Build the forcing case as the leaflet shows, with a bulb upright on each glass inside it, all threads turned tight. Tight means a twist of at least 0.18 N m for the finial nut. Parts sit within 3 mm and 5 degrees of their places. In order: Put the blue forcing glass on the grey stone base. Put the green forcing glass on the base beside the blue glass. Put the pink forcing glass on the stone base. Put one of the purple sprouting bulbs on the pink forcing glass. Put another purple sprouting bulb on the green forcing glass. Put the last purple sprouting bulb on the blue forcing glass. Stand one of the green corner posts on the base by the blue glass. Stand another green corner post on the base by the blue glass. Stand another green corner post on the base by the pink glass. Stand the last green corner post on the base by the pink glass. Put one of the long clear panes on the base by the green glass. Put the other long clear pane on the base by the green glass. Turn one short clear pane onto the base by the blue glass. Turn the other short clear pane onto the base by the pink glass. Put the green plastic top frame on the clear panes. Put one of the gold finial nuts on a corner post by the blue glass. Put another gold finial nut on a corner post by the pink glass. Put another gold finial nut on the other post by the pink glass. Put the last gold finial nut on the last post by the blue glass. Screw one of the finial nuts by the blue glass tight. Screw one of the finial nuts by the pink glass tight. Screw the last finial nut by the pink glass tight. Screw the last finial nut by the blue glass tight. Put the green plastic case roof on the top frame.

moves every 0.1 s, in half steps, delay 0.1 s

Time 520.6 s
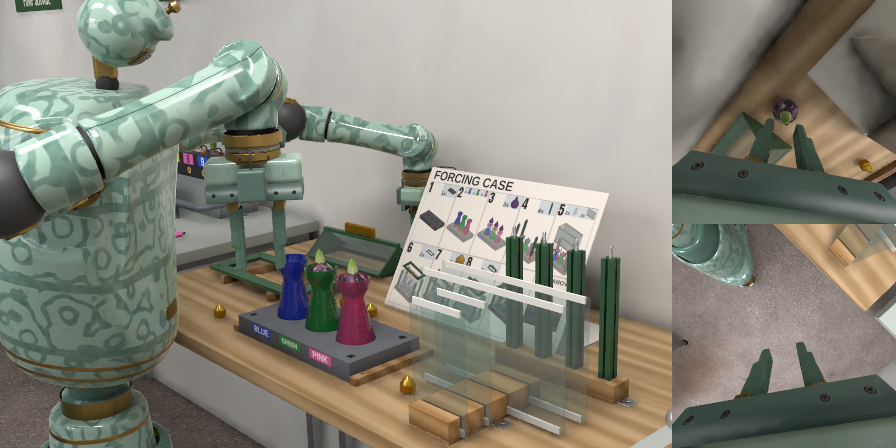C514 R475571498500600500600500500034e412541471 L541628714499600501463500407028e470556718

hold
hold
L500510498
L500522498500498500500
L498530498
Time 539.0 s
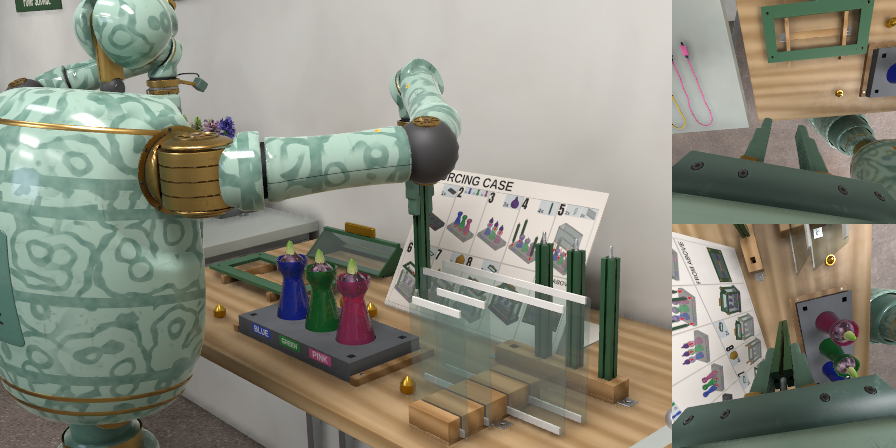C514 R531587621500600497422498437019e529549553 L408572712499600501535501406034e340538697

R413496567
R413496567e470490575
R411496567498500500500e462486577
R413496567
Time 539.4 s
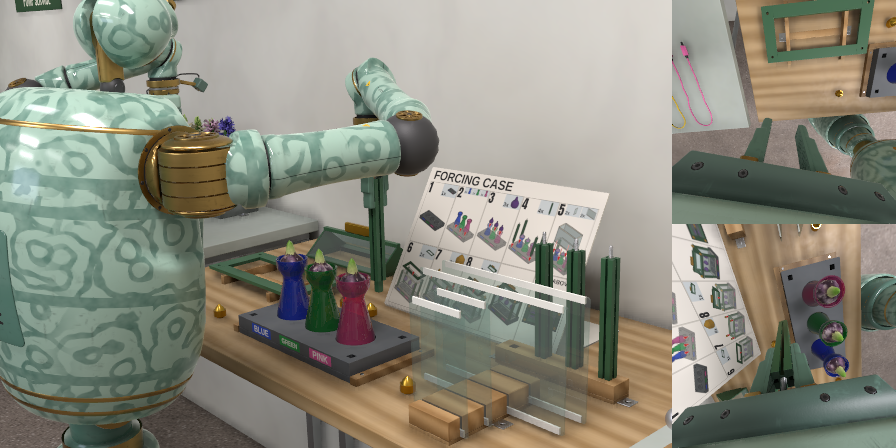C514 R512586636499600495422496437019e524548569 L408572712499600501535501406034e340538697

R413500567
R413504567500500500500
R413508567498500500500
R415514565
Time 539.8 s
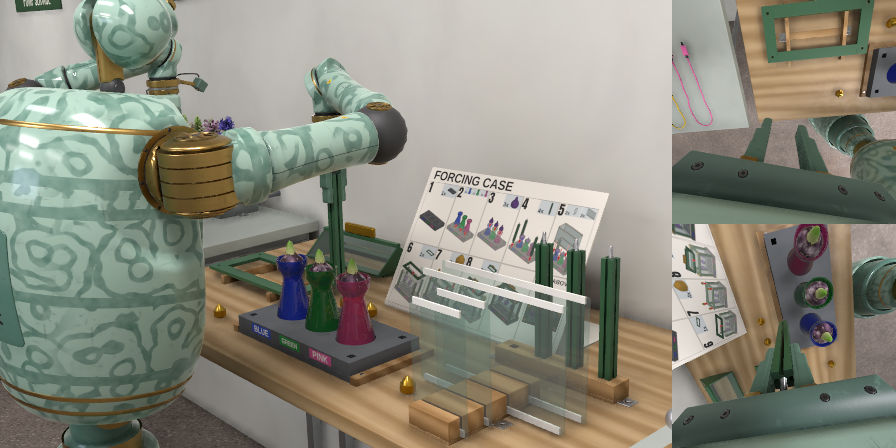C514 R493587651499600493422495437019e513546586 L408572712499600501535501406034e340538697

R430526554
R449536540
R474536522
R492530507
